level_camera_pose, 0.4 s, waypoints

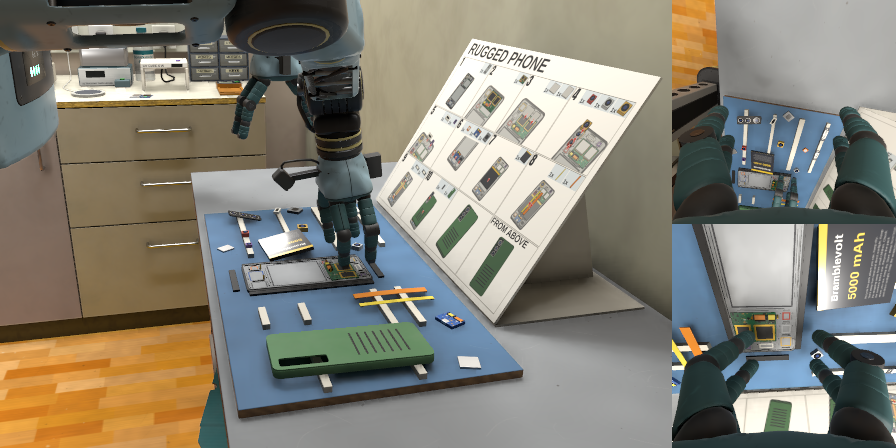R 25 341 803, 12 99 9, -26 -6 96, 59, tips 19 -38 131, 19 37 131, -19 38 131, -19 -38 131. L -95 234 1053, 0 100 0, 91 0 41, 112, tips 19 66 131, 19 -66 131, -19 -66 131, -19 66 131. Base. Camera 384, 1 36 93, 100 -2 0
R506585451512599509474494596059t500500500i500500500m500500500r500500500 L476558513500600500591500541112t500500500i500500500m500500500r500500500 B500500500

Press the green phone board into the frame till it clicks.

R506585453511599511474493596061i500501500m500501500r500499500
